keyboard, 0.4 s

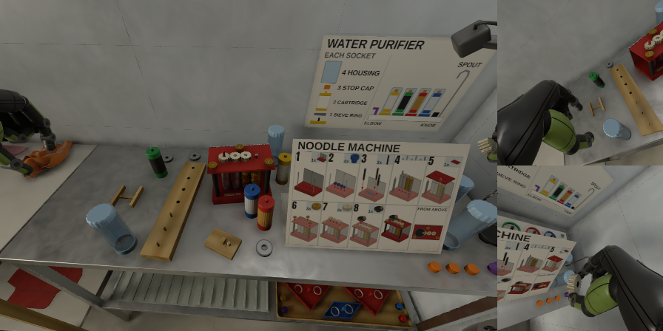R 389 212 261, 15 99 -9, 66 -3 75, 13, tips 15 28 124, 15 67 125, 6 45 63, -10 43 55, -22 42 51. L -336 222 257, 1 100 1, 3 1 -100, 26, tips 15 -19 124, 15 -75 126, 6 -44 74, -10 -40 66, -21 -39 60. Base. Head -12 44. Camera 1401, 0 69 72, 100 0 0

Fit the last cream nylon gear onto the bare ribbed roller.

R> a31 r22 i3 q30 j1 x13 thumb 0 -4 1 index 0 2 0
